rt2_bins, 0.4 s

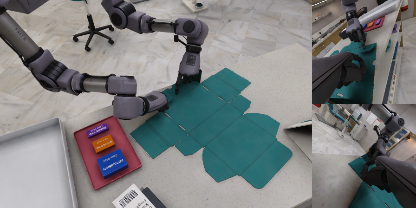R 516 -97 771, 14 21 -97, 21 95 24, 0, tips 33 78 95, 27 111 121, 5 41 64, -11 37 59, -27 36 55. L 554 86 770, -7 0 -100, -11 99 0, 0, tips 32 -78 94, 27 -111 121, 5 -40 64, -11 -37 59, -27 -36 55. Base. Camera 790 -619 1487, -31 58 -75, 91 41 -6

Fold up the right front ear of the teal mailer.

0 129 132 117 129 128 128 255 128 128 128 128 128 128 128 128 128 128 128 128 128 128 128 128 128 128 128 128 128 255 128 128 128 128 129 129 128 128 128 128 128 128 128 128 128 128 128 128
